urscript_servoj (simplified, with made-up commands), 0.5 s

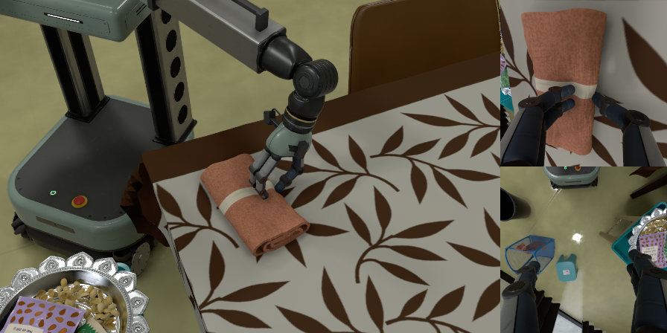R joints -21 104 260 0 -104 -69, 666 72 992, 0 0 -100, 0 100 0, 126, tips 0 -75 146, 12 74 147, -12 74 147. L joints 69 84 262 21 -91 -107, 363 749 781, 30 -23 -93, -74 56 -37, 24, tips 0 21 146, 12 -21 147, -12 -20 147. Torso joints 566. Camera 1093 1054 1673, -62 -30 -72, -39 92 -4
right: servoj([-0.3735, 1.8094, 0.260, -0.0007, -1.8097, -1.1982])
right: rq_move(0)
right: set_thumb([0.000, -0.075, 0.146])
right: set_index([0.012, 0.074, 0.147])
right: set_middle([-0.012, 0.074, 0.147])
left: servoj([1.2080, 1.4717, 0.262, 0.3659, -1.5861, -1.8730])
left: rq_move(206)
left: set_thumb([0.000, 0.021, 0.146])
left: set_index([0.012, -0.021, 0.147])
left: set_middle([-0.012, -0.020, 0.147])
set_torso([0.566])

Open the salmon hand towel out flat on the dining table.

left: servoj([1.2087, 1.4724, 0.262, 0.3666, -1.5873, -1.8729])
left: rq_move(245)
left: set_thumb([0.000, 0.010, 0.146])
left: set_index([0.012, -0.011, 0.147])
left: set_middle([-0.012, -0.010, 0.147])
